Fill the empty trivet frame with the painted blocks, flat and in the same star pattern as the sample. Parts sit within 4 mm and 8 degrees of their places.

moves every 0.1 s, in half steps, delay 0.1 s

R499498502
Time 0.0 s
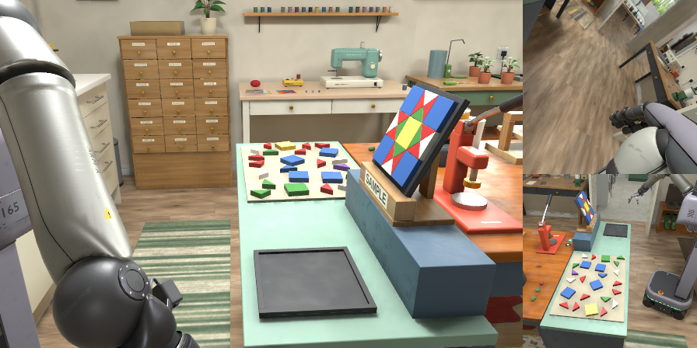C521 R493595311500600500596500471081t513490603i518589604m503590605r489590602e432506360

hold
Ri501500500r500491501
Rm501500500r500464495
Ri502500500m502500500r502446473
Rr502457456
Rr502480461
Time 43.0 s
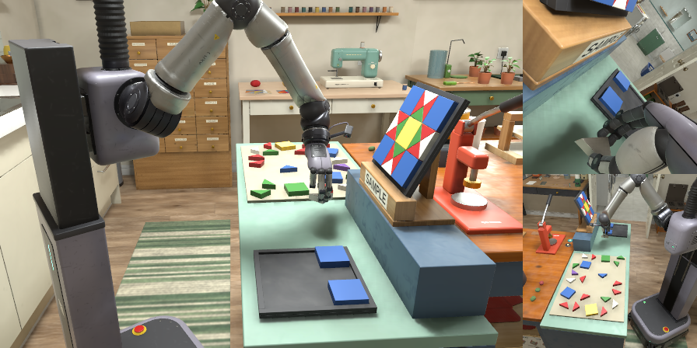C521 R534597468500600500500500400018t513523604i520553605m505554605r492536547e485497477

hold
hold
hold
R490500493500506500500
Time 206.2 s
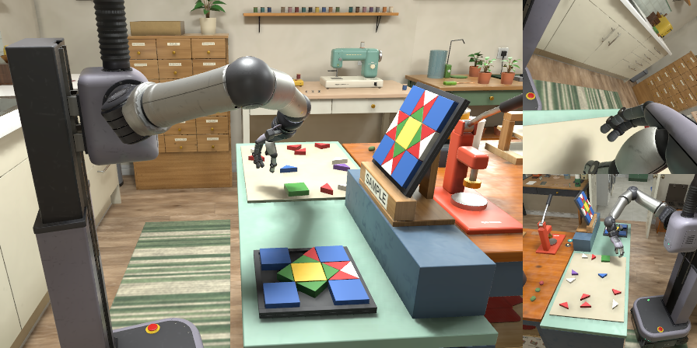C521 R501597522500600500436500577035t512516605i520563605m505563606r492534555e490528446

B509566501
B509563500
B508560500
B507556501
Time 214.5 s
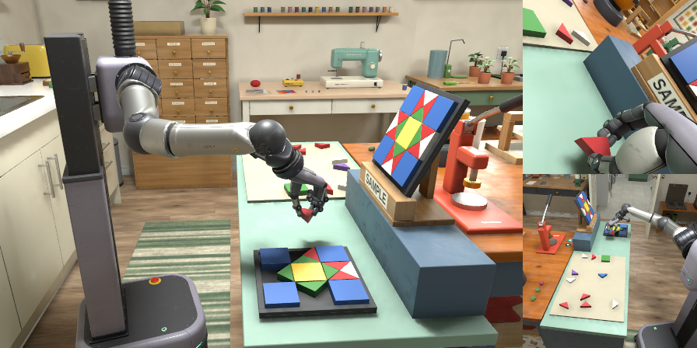C521 R521600446500600501596500528018t513523604i520554605m505554605r492535547e435563471

R464532390497548501500
R475536424497534501500
R486530456497520501500
R495520479497510501500
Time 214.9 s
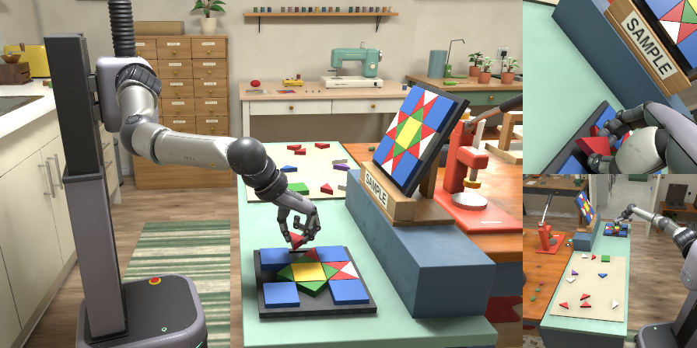C521 R516605430500600501600500506018t513523604i520554605m505554605r492535547e434564471

hold
R501504498497502501500
hold
hold
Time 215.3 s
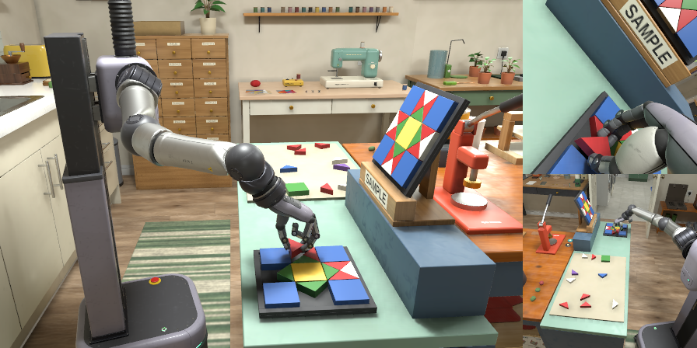C521 R516607429500600500600500504018t513523604i520554605m505554605r492535547e434564471

R501500503
hold
R501502503500498500500
R499504502500496500500
R499508502
R500510500500496500500
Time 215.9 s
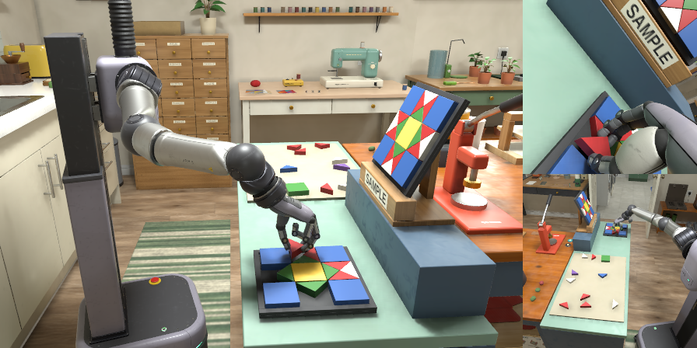C521 R516607429500600500600500505018t513523604i520554605m505554605r492535547e435564471

R499512497
R499508494
R498506496
hold
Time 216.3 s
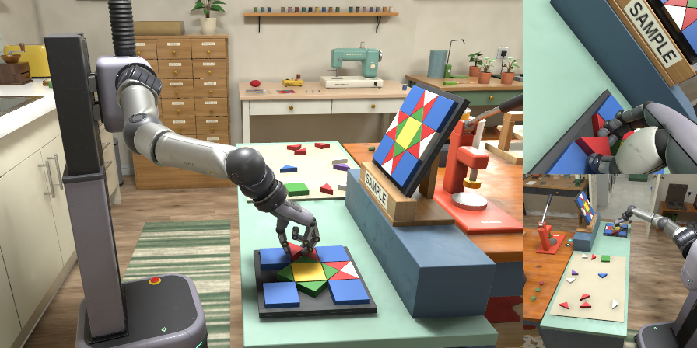C521 R516609428500600500600500507018t513523604i520554605m505554605r492535547e436563472

hold
hold
Rt501506499i500497499m500497499
R499500502t499500500i500499500m500499500
Rt500498500i500502500m500502500
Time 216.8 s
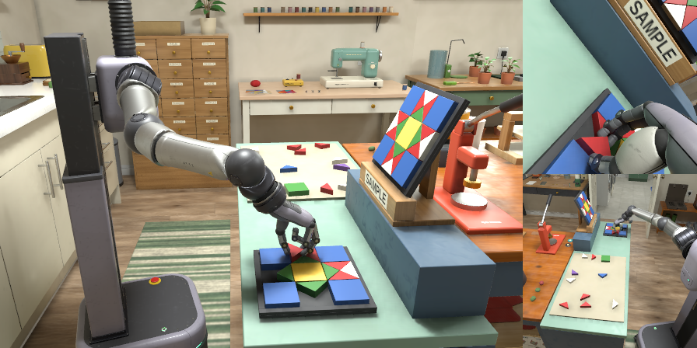C521 R516609428500600500600500507018t513523604i520554605m505554605r492535547e436563472

Rt500498500i500503500m500503500
R501500503t500497500i500504500m500504500
Rt500494500i500507500m500508500r500499502
Rt500495500r500499505
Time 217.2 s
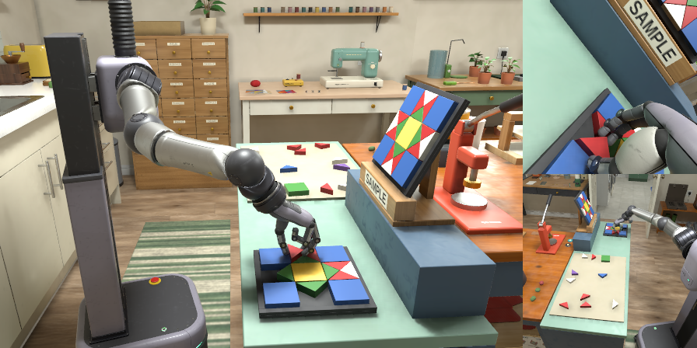C521 R516609428500600500600500507024t513521604i521557605m505557605r492535547e436563472

Ri499504500r500498505
Rr500499505
hold
Rr500501503
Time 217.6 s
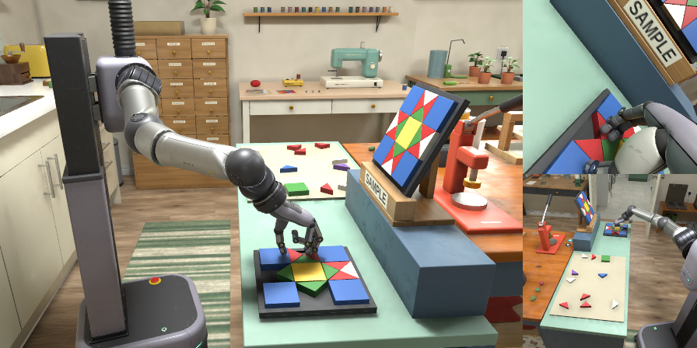C521 R516609428500600500600500507034t513516604i520562605m505563605r492533553e436563472

hold
R499496502
R499488502
R500476510500502500500
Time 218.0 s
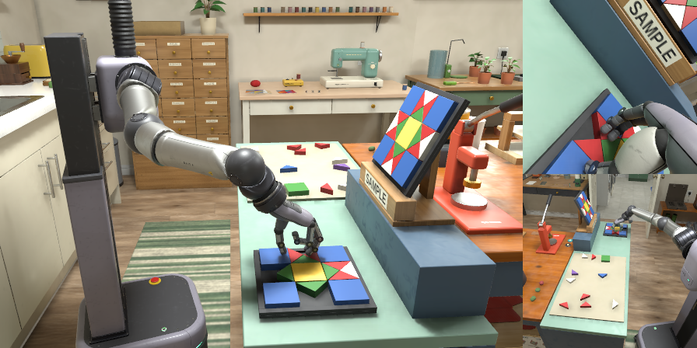C521 R516608428500600500600500507035t513516604i520563605m505564605r492534555e436563472

R502460521
R505456542500506500500
R507460571500512500500
R511472603498518499500e449532496
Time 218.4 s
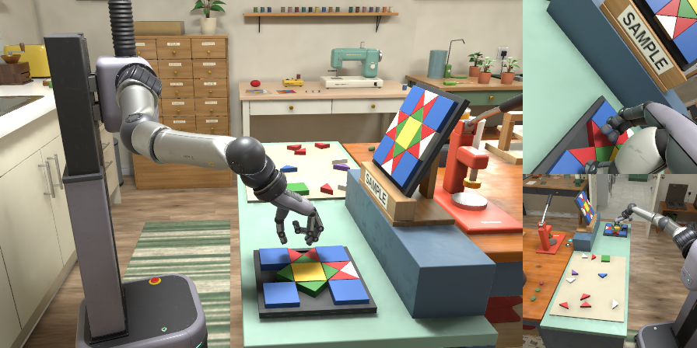C521 R516602433500600500600500505035t513516604i520563605m505564605r492534556e431564471

R514484631498522499500e450532499
R515494650500524500500e460526501
R517498661501524498500
R518502663501526498500
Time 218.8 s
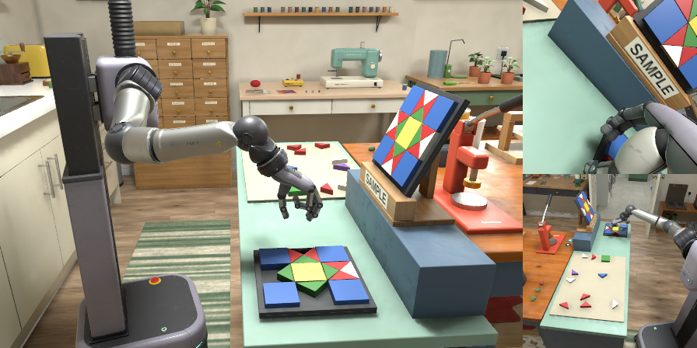C521 R518599451500600499600500494035t513516604i520563605m505564605r492534556e425568471

R518500666501526498500
R518502666503526499500
R518502666503526499500
R518502663503526499500
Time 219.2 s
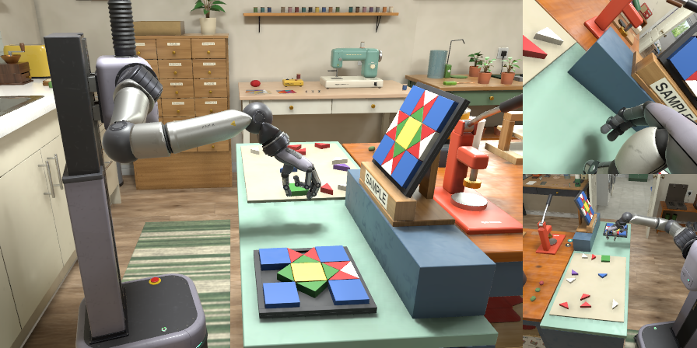C521 R522599479500600499598500478035t513516604i520563605m505564605r492534556e426567470

R518502663502526501500
R516502662502526501500
R516502662500526500500
R516502662501526498500
